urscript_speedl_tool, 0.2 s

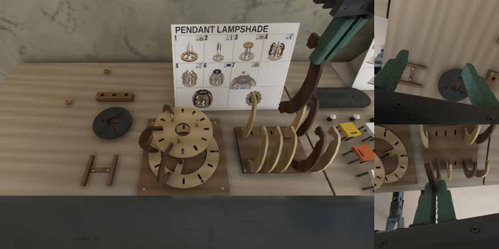R 231 170 252, 0 100 1, 99 -1 16, 5. L -426 254 217, -21 98 -2, -5 1 100, 76. Base. Head 0 57. Camera 533, 0 84 54, 100 0 0

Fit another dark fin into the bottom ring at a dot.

speedl(in_tool([-0.122, -0.270, 0.040, 0.02, -0.01, -0.48]), a=5) # right
rq_move(255) # right
speedl(in_tool([0.000, 0.000, 0.000, 0.00, 0.00, 0.00]), a=5) # left
rq_move(79) # left
set_base([0.000, 0.000, 0.00])
set_head([0.00, 0.00])
